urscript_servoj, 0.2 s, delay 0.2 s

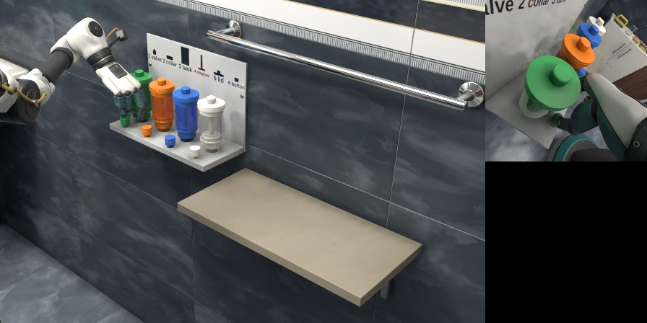R joints 42 -1 59 -38 -109 105, 542 -328 100, 7 -3 -100, -39 -92 0, 32, tips 14 23 124, 24 70 125, 6 71 125, -10 40 66, -21 39 60. Torso joints 357. Base. Camera -896 -901 760, 87 17 -46, 20 -98 2
servoj([0.7408, -0.0237, 1.0299, -0.6716, -1.8941, 1.8407])
rq_move(170)
set_thumb([0.014, 0.023, 0.124])
set_index([0.024, 0.070, 0.125])
set_middle([0.006, 0.071, 0.125])
set_ring([-0.010, 0.040, 0.066])
set_little([-0.021, 0.039, 0.060])
set_torso([0.357])
set_base([0.000, 0.000, 0.0000])

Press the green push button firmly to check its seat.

servoj([0.7354, -0.0195, 0.9761, -0.6561, -1.8508, 1.8726])
rq_move(169)
set_thumb([0.015, 0.023, 0.124])
set_ring([-0.010, 0.040, 0.065])
set_little([-0.021, 0.039, 0.059])
set_base([0.000, 0.000, 0.0001])
